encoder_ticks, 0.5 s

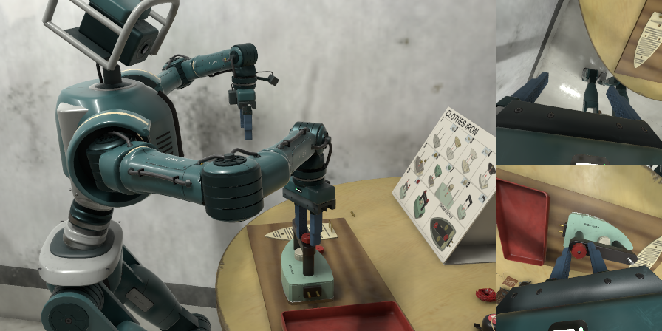R joints 99 53 -98 114 95 -87 -147, 414 -214 927, 0 0 -100, -47 88 0, 33. L joints 97 73 -76 126 -77 105 -126, 341 297 1009, 0 1 -100, 0 -100 -1, 110. Torso joints 343. Base. Camera 203 -1235 1467, 9 93 -35, 99 -10 -4
3176,2655,936,3349,3126,1055,371,33,3146,2879,1179,3477,1176,3245,620,110,343,0,0,2048

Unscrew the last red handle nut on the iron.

3178,2654,927,3350,3124,1062,1111,33,3142,2881,1176,3480,1171,3240,619,110,346,0,0,2048
